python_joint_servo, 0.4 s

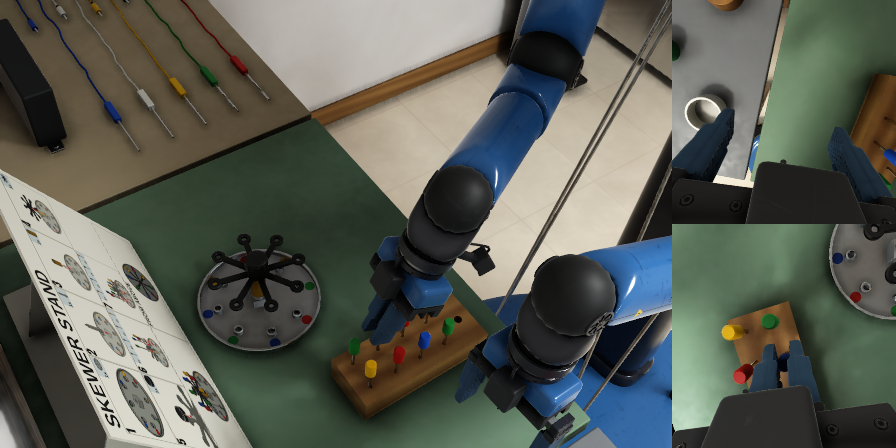R joints -25 17 86 -12 -84 35, 577 -35 91, 37 -6 -93, -18 -98 -1, 13. L joints -7 17 95 -1 -102 7, 563 160 131, 17 0 -99, 0 -100 0, 94. Torso joints 801. Base. Camera 970 361 954, -40 -50 -77, -80 59 3
right.servo_j([-0.439, 0.288, 1.494, -0.218, -1.459, 0.607])
right.gripper.move(0.013)
left.servo_j([-0.125, 0.291, 1.658, -0.024, -1.779, 0.118])
left.gripper.move(0.094)
torso.move(0.801)
base.move(0.000, 0.000, 0.000)

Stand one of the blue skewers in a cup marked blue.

right.servo_j([-0.439, 0.298, 1.560, -0.217, -1.533, 0.591])
right.gripper.move(0.000)
